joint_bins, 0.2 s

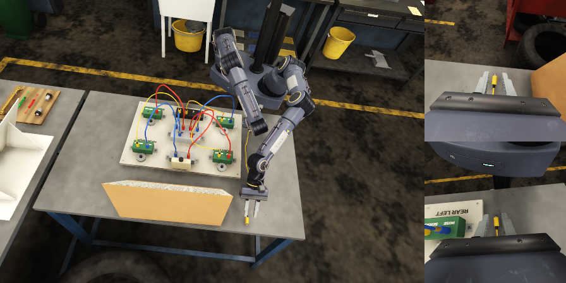R joints -36 85 15 51 -10 102 31, 334 147 49, -64 -31 -70, -43 90 0, 28. L joints 16 69 19 47 -85 35 -116, 790 363 49, 63 32 -71, 45 -89 0, 28. Torso joints 580. Base. Camera 1251 318 1108, -53 -21 -82, -50 86 10

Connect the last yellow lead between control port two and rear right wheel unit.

128 132 127 125 127 127 127 66 128 132 128 123 129 126 125 66 128 128 128 128
